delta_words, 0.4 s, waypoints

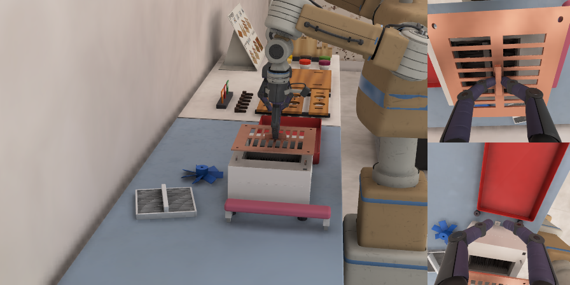R 196 623 2012, 0 100 0, 100 0 2, 17, tips 0 -18 145, 0 15 145. L 173 614 1743, -1 100 0, -17 0 -98, 5, tips 0 11 145, 0 -11 146. Base. Camera 1576, 0 35 94, 100 0 0

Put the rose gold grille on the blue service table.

R left 11 down 3 near 98 ccw 34 open 4t500499502i500504502 L right 5 near 98 tipaway 0 close 5t500475486i500535477 B500500500
